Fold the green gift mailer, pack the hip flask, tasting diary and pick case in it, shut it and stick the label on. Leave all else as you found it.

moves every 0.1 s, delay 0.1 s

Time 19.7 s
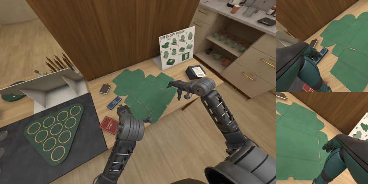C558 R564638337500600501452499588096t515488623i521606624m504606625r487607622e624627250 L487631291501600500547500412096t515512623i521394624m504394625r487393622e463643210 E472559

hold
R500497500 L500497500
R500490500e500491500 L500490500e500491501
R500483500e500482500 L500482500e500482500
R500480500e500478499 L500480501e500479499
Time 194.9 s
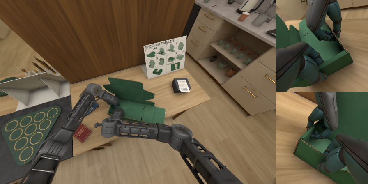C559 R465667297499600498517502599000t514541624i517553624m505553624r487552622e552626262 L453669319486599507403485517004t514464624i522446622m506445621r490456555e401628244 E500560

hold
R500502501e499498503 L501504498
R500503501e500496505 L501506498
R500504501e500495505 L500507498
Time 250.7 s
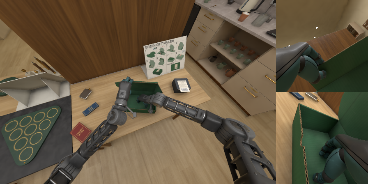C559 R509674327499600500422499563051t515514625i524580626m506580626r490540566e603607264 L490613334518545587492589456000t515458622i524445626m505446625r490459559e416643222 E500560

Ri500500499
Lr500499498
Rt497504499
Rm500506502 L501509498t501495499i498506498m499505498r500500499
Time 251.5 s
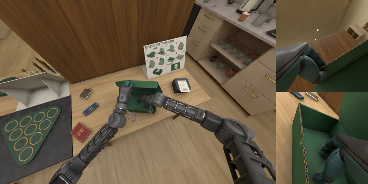C559 R509674327499600501422499563052t515513624i524580625m506580625r490540566e603608264 L490617332519544588492590457001t515460623i525444626m508444625r490459557e417645217 E500560

L500524498t500511501i500489499m500489500r500501505
Rt497506500 L500523500497500500500i499490499m499491500r500501506e502501495
L501522503495500501500t500504501i498495499m498496500r500501506e500500501
L500519504495499501500t500502501e500499503
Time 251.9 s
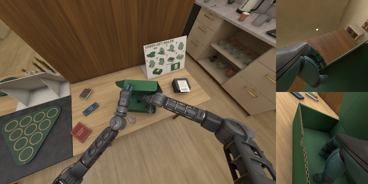C559 R509674327499600501422499563052t515513624i524580625m506580625r490540566e604608264 L490627331519545587492589456028t515471623i524429625m507427625r490460563e418645212 E500560

Rt497506500 L500512502i499502500m499504499
Ri500499501m501505503 Li500504501m499508499r500500501
Lm500510499
Rm501504503 Li501503500m500512498
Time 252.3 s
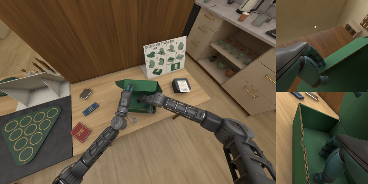C559 R509674327499600501422499563051t515514624i524579625m506580625r490540566e603608264 L490630332518547586491588453030t515473624i523431625m506425626r490460565e418645213 E500560

Lm500512498
Rm500505502 Lm500511498
Ri499500500 Lm500509498
Lm500507499
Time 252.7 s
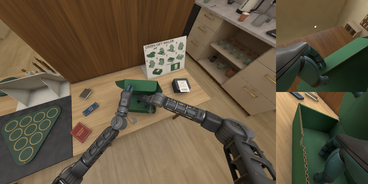C559 R509674327499600501422498563049t514515624i524579626m506579626r490540566e604608264 L490630332518548586491588453024t515473624i524433625m506434625r490460566e418645213 E500560

hold
Rt499504500 Lm500504499
Ri500500499 Lm500503499
L498497497497501500500t500511500i500490500m500490500
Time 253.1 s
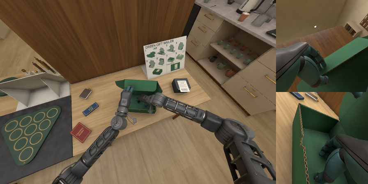C559 R509674327499600501422498563049t514515624i523579626m506580626r490540566e604608264 L490630332518548586491588453023t515473624i524433625m506436625r490460566e418645213 E500560

L495486488491502501500t500523500i500478500m499475500
Rt499503500i500501500m500504501 L490483484486503503500m499473500
L486490486484504505500i500488500m499478499
Rt500502500 L483499489483505505500i500496500
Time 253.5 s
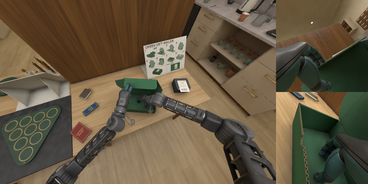C559 R509674327499600501422499563049t514516624i523579625m506580625r490540566e603608264 L487626327519560578487580441066t515493624i524412625m506411625r490460566e406640218 E500560

L481505491483506505500m501500500
L479507493483506505500i499501500m501505501
L478507494482506505500m501506501
Rt500501500 L478509495484507505500i499503500
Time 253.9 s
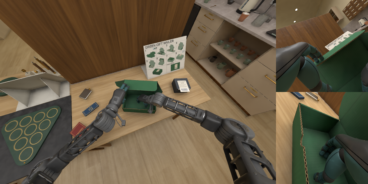C559 R509674327499600501422499562049t514516624i523579625m506580625r490540566e603608264 L480628323520577561476564427073t515496624i524408625m506407625r490460566e394633223 E500560

L478511498487510505500i500501500m499505500
L478511500491514504500m499505500
Rm500503502 L477511503494517504500m500502500
Rt501501501i500500501 L477511504495518503500m500500501
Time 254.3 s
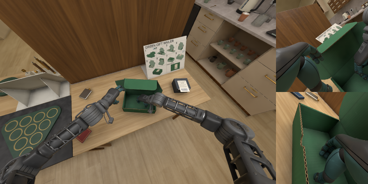C559 R509674327499600501422499562050t514515624i523579625m506580625r490540566e603608264 L470633321521589541457546422070t515496624i524411625m506411625r490460566e376613228 E500560

L478511504496518502500m500499500
Rt501501501i501500501 L478510504496517502500
Rt501500500 L478510504497516502500
Ri501501500 L479510504497516503500e494482505
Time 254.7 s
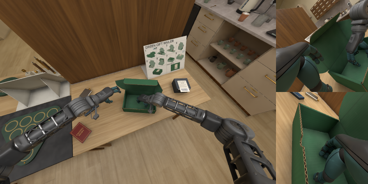C559 R509674327499600501422499562049t515515625i524579626m507579625r490540566e603608264 L462638323526592530438540432070t515496624i524411625m506411625r490460566e368600229 E500560

Rm499504502 L479511504496516503500e500497504
Ri500502500 L480512504496517502500
L479512510498516498500
L478512517499515493500
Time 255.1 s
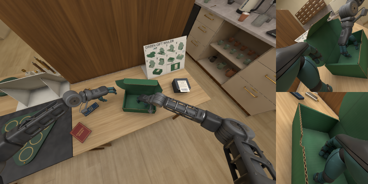C559 R509674327499600501422498562049t515515624i524578626m507579625r490540566e603608264 L452642325528594519422534448070t515496624i524411625m506411625r490460566e367596231 E500560

L479512524500513488500
Ri500502500m499505502 L481512530500510486500
L488515536499505487500
L498518541498502490500
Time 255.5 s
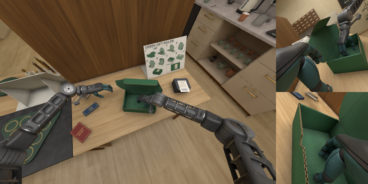C559 R509674327499600501422498562049t514515624i524579626m506579625r490540566e603608264 L444647335546588512420547463070t515496624i524411625m506411625r490460566e376607238 E500560

Rt502500500 L510520542497500494500
Ri500502499m500505501 L520518539497498497500
L530512526
L533506511499499501500e517500513
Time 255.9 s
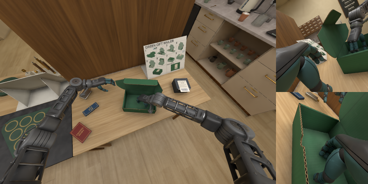C559 R509674327499600501422499562050t515515624i524580625m506579625r490540566e603608264 L449654355557582508426555462070t515496624i524411625m506411625r490460566e397613258 E500560

Ri500500501 L525502496
Rt502499501i500499501 L514498485
L503498477
Ri500499500 L497498474
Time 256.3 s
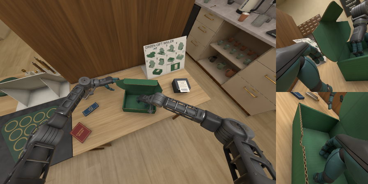C559 R509674327499600501422499562051t515515624i524580625m506580625r490540566e603608264 L459654353556583508425554461070t515496624i524411625m506411625r490460566e397614257 E500560

Rm499504502 L495501472
Rt502499501i500498500 L498504472501501499500
L505504473505504498500e488504481
L513501476509506498500
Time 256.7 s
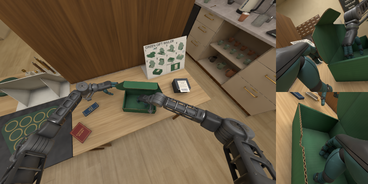C559 R509674327499600501422499562050t515514624i524580625m506579625r490540566e603608264 L458654343556582509425555462071t515496624i523409625m506411625r490460566e389616247 E500560

L521499482510507498500i502502500
L527498489509507497500
L530497496506505497500i503499500
L526498500503503498500
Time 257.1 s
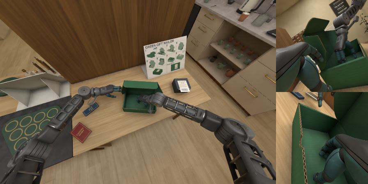C559 R509674327499600501422499562050t515514625i524579625m506579625r490540566e603607264 L465653336560579515425561476069t515496624i523413625m506411625r490460566e388619243 E500560

Rt502499500 L516499501
Rm500506502 L508500499i500499500
Li499499500m501497500
Ri500501500 Lm501496500
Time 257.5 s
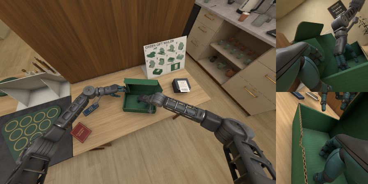C559 R509674327499600501422499562050t515514625i524579625m506579625r490540566e603607264 L472652337562577516426563479068t515496624i525411625m506413625r490460566e392620245 E500560

R500501498500500500500t503500500 L501501499i499500500m501496501
Lm501495501
Rt501500500
R501502500t498500500m501501500
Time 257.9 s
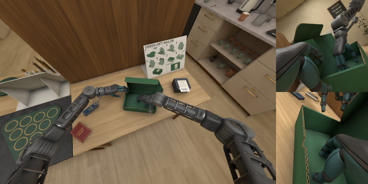C559 R508674327499600501422499562052t517514625i524579625m506583627r490540566e603607264 L472652336562577515426563479070t515496624i524411625m507410626r490460566e392620245 E500560

Rm501500500
R500500499500500500500
Rm500499500 Lm500498499
R500500500m500498499
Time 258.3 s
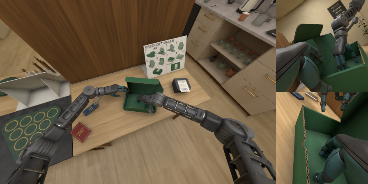C559 R508674327499600501422498562052t515514625i524579625m507583626r490540566e603608264 L472652336562577515425563479070t515496624i524411625m507410626r490460566e392620245 E500560

Rm500497499 Lm499501499
Lm499502500
hold
Rt500498500i500502500m500502500
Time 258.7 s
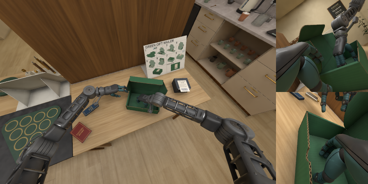C559 R508674327499600501422498562051t515514625i524579625m507580626r490540566e603608264 L472652336561577515425563479070t515496624i524411625m506409625r490460566e392620245 E500560

L489499499
Ri500502500 L475496498
L466495497
L465495496
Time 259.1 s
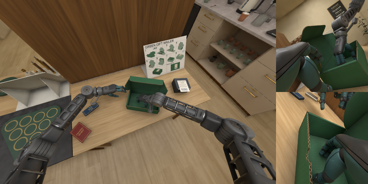C559 R509674327499600501422498562054t515512625i524581625m507582626r490540566e603608264 L467651336561577515425563479070t515496624i524411625m506411625r490460566e390619244 E500560

L476496497
L490498499
R502501499499500499500
R503501498
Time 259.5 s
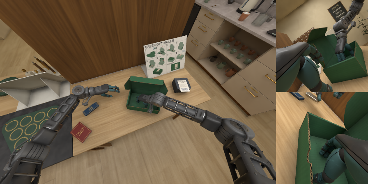C559 R508674327499600501422498562055t515512625i524582625m507582626r490540566e603608264 L457650335561577515425563479070t515496624i524411625m506411625r490460566e386618241 E500560

R501496499
R500488500
R500478500
R502469497
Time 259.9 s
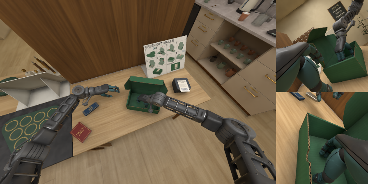C559 R509672326500600500422500562055t515512625i524582625m507582626r490540566e604607265 L457650335561577515425563479070t515496624i524411625m506411625r490460566e386618241 E500560

R503463495
R505461493
R515466491
R531475489
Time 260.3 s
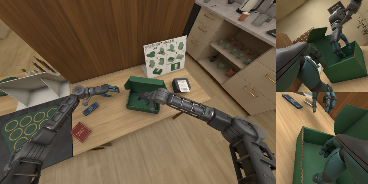C559 R511654324500600501422499562055t515512625i524582625m507582626r490540566e611600264 L457650335561577515425563479070t515496624i524411625m506411625r490460566e386618241 E500560

R542483487
R546486486500500501500e536480472
R547488486501500503500
R548487487503500504500
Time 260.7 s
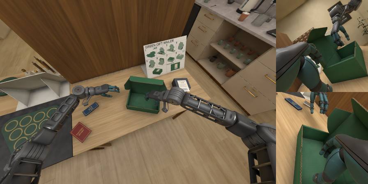C559 R529647318499600502422498562055t515512625i524582625m507582626r490540566e627591251 L457650335561577515425563479070t515496624i524411625m506411625r490460566e386618241 E500560

R549488486504500506500
R549487486506500509500
R549488486507500510500
R549488487507500510500
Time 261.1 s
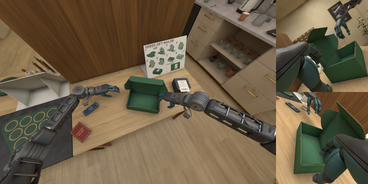C559 R547642313490599508422487562055t515512625i524582625m507582626r490540566e637584235 L457649335561577515425563479070t515496624i524411625m506411625r490460566e386618241 E500560

R534492491505501507500
R514496497503501503500
L499500501
R499500501
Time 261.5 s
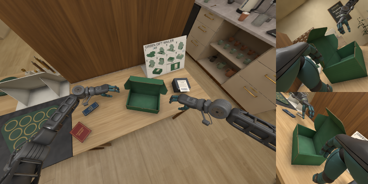C559 R562638310480597517425474561055t515512625i524582625m507582626r490540566e643574220 L457650335561577515425563479070t515496624i524411625m506411625r490460566e386618241 E500560

hold
hold
hold
hold
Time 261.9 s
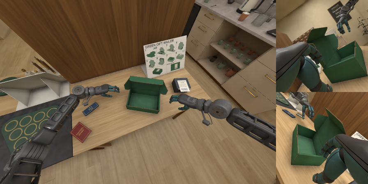C559 R561638310480597516425474561055t515512625i524582625m507582626r490540566e643575220 L457650335561577515425563479070t515496624i524411625m506411625r490460566e386618241 E500560

R500500501 L500500501
hold
R500500501
hold
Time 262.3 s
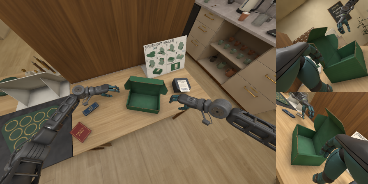C559 R561638310480597516425474561055t515512625i524582625m507582626r490540566e643575220 L457650335561577515425563479070t515496624i524411625m506411625r490460566e386618241 E500560

hold
L493501501498493501500t500508500i500492500m500492500
L485501502495485501500t500515499i500487500m500484500e484493484
L481501502494482500500e481490481
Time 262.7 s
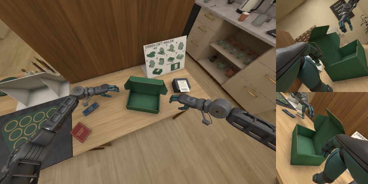C559 R562638311480597516425474561055t515512625i524582625m507582626r490540566e643575220 L454650336559579519427562469085t515503624i524403626m506403625r490460566e383616238 E500560

L481501502494482500500
L483501503494483500500i500497500
L483501503494483500500
L482500503494482500500
